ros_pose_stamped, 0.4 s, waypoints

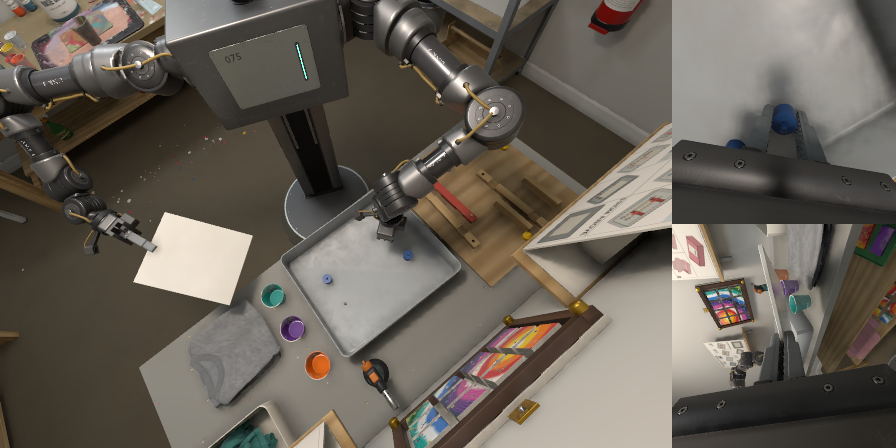R 384 -450 199, 63 71 -31, -14 -29 -95, 3. L 452 200 24, 0 0 -100, -86 50 0, 27. Base. Camera 757 89 915, -39 -4 -92, 22 97 -14
right_pose: {position: {x: 0.3840, y: -0.4499, z: 0.1995}, orientation: {x: -0.770, y: 0.254, z: -0.231, w: 0.538}}
right_gripper: {position: 0.0030}
left_pose: {position: {x: 0.4515, y: 0.2003, z: 0.0243}, orientation: {x: -0.498, y: 0.867, z: 0.001, w: 0.002}}
left_gripper: {position: 0.0268}
base: {forward: 0.0000, left: 0.0000, turn_left: 0.000}

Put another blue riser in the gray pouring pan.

right_pose: {position: {x: 0.3838, y: -0.4498, z: 0.1999}, orientation: {x: -0.768, y: 0.254, z: -0.232, w: 0.540}}
right_gripper: {position: 0.0002}
left_pose: {position: {x: 0.4516, y: 0.1997, z: 0.0177}, orientation: {x: -0.499, y: 0.867, z: 0.001, w: 0.001}}
left_gripper: {position: 0.0004}
